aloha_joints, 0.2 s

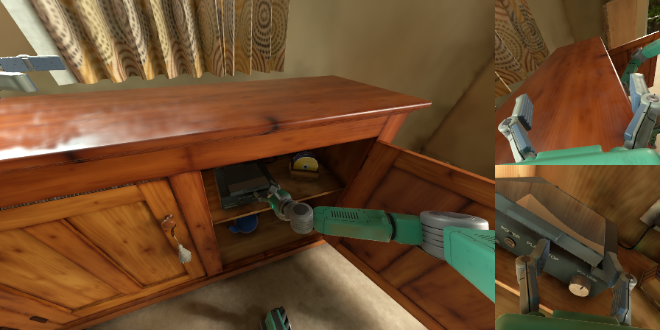R joints 41 46 103 105 -32 43 81, 591 -208 84, 93 26 -25, 32 -92 23, 73. L joints 150 52 28 100 36 -53 72, 517 233 556, 19 -98 -7, -98 -19 -7, 116. Torso joints 20. Base. Camera 125 -20 606, 76 -19 -62, -24 -97 0
[2.618, 0.900, 0.483, 1.753, 0.629, -0.924, 1.263, 1.00, 0.719, 0.809, 1.789, 1.835, -0.555, 0.744, 1.418, 0.63, 0.020, 0.000, 0.000, 0.000]

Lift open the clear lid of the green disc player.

[2.618, 0.900, 0.483, 1.753, 0.629, -0.924, 1.264, 1.00, 0.713, 0.813, 1.803, 1.851, -0.558, 0.750, 1.443, 0.63, 0.020, 0.000, 0.000, 0.000]
